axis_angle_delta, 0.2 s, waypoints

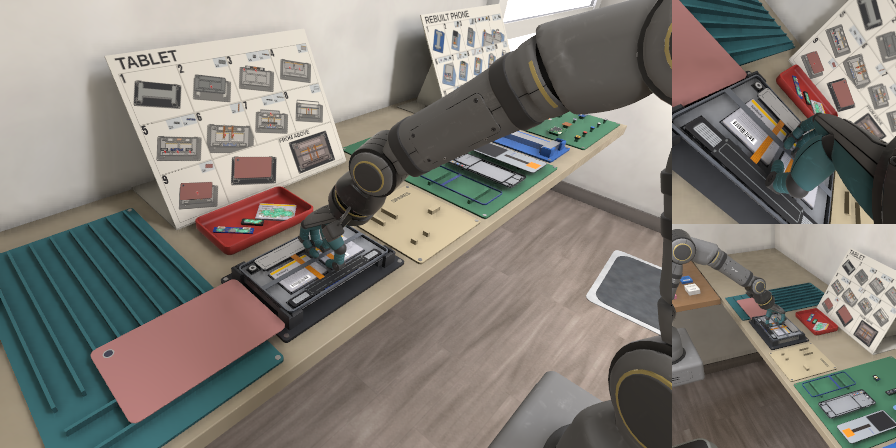R 494 -2 875, -12 0 -99, 99 0 -12, 9, tips 14 23 91, 15 53 88, 6 36 62. Base. Camera 123 352 1303, 58 -59 -57, -69 -72 4

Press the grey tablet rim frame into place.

position: -0.4 0.0 0.9; rotation: -0.11 0.99 0.07 1.3; gripper: 1.3; thumb: 0.0 0.0 0.0; index: -0.2 0.8 0.7; middle: 0.0 0.0 0.0
base: 0.0 0.0 0.0
